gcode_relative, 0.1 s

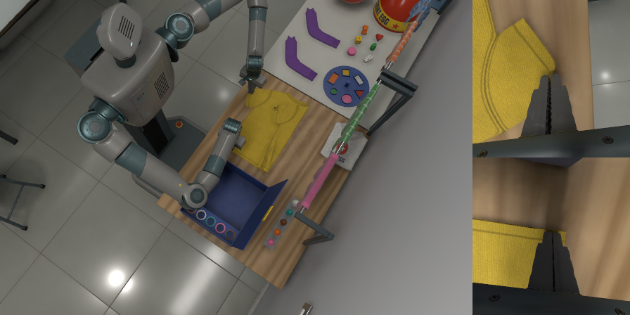R 408 110 15, -1 0 -100, -100 0 1, 0. L 320 429 14, 0 0 -100, -100 0 0, 2. Base. Camera 711 -343 1586, -15 26 -95, 83 55 1

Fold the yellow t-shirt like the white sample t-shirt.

T1 G91 G1 X-0.4 Y0.8 Z0.7 A0.0 B0.0 C0.0 S30.0
T2 G91 G1 X0.0 Y0.0 Z0.0 A0.0 B0.0 C0.0 S5.5
